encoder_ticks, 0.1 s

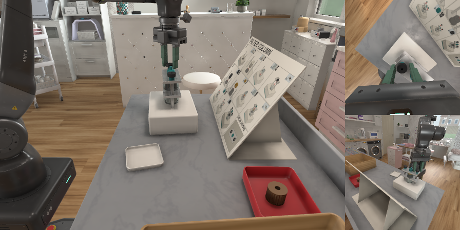R joints -38 30 62 0 88 167, 517 280 196, 0 0 -100, 78 -62 0, 37. Torso joints 360. Base. Camera 547 -519 413, -3 88 -47, 100 2 -2
1611,2392,2757,2049,3044,3946,37,360,0,0,2048

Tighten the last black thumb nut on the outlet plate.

1610,2392,2757,2049,3044,3945,37,360,0,0,2048
